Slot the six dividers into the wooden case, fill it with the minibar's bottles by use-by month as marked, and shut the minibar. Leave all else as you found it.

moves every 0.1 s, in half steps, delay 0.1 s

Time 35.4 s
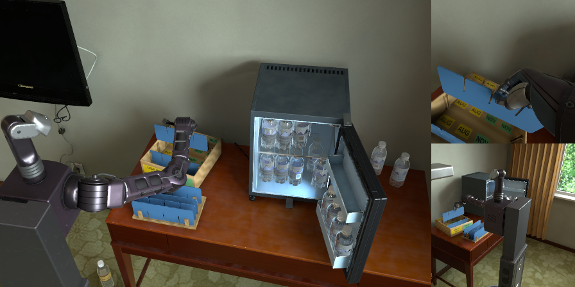C540 R457801624472593525542489590000t513534604i520545606m505545605r492536547l482535543e454773526

R496514497502504502500
R496518497504504503500
R496516497504504503500
R496518497
R498518498
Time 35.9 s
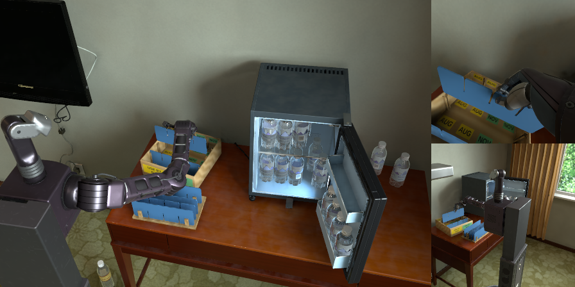C540 R457805624470591527545488588000t513534604i520545606m505545605r492536547l482535543e453775524

R498520498
R496520499
R496520499
R498518498
R498510498
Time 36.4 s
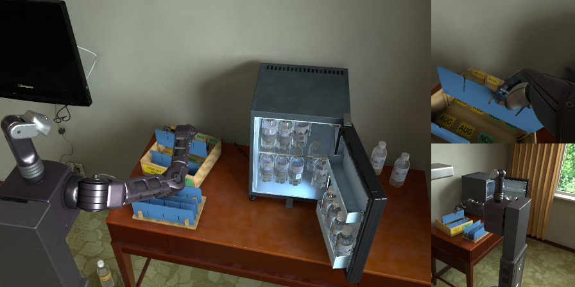C540 R457810624470591527545488588000t513534604i520545606m505545605r492536547l482535543e452777524

hold
hold
R498512498
R498528498
R498538500
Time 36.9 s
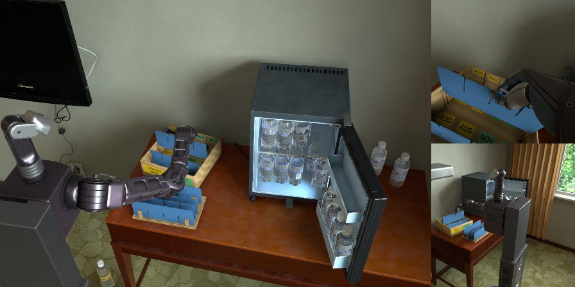C540 R457813624470591527545488588000t513534604i520545606m505545605r492536547l482535543e451778524

R496538499
R496538497
R498538498
R498534498
R498528500
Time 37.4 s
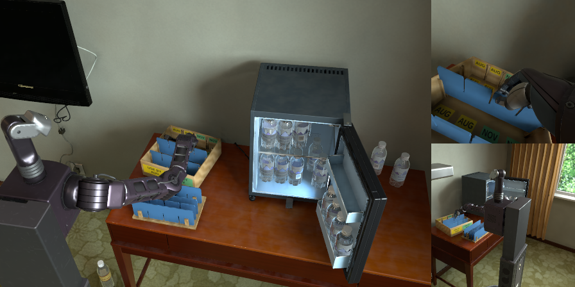C540 R457824624470591527545488588000t513534604i520545606m505545605r492536547l482535543e448781525

R498520498
R498516498
hold
hold
hold
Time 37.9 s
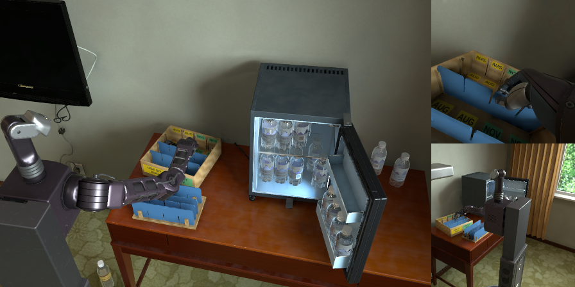C540 R457828624470591528545488588000t513534604i520545606m505545605r492536547l482535543e446782526

Rt500508497i499496498m500495497
Rt500503499i500499499m500498499
Rt500499500i500501500m500501500
Rt500497500i500503500m500503500
Rt500495500i500505500m500505500
Rt500493500i500507500m500507500r500500503l500500502
Rt500496500i500505500m500505500r500499503l500499502
